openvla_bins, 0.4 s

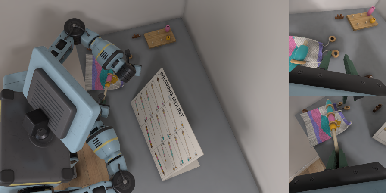R -210 29 1535, 13 -32 94, 98 21 -7, 10. L -65 -160 1612, 9 -25 96, 98 20 -4, 40. Base. Camera 1440, 3 -43 -90

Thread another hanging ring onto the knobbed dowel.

128 128 128 128 128 128 0 128 128 129 128 128 128 93 128 128 128
